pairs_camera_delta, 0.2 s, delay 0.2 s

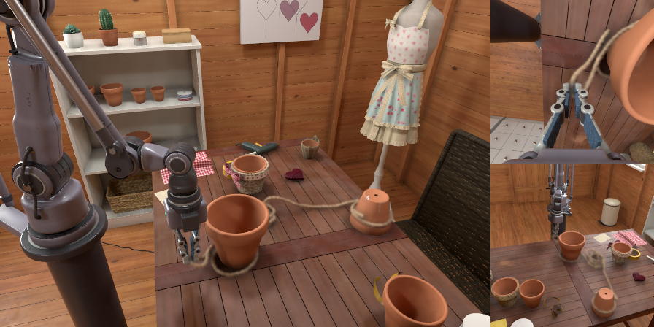R -121 199 708, -1 88 47, 93 -17 33, 7. Camera 638, 0 -86 -51

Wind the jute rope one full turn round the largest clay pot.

position x=+82 y=+23 z=-30 rotation rx=-6.7 ry=-9.4 rz=+4.2 grip=-7
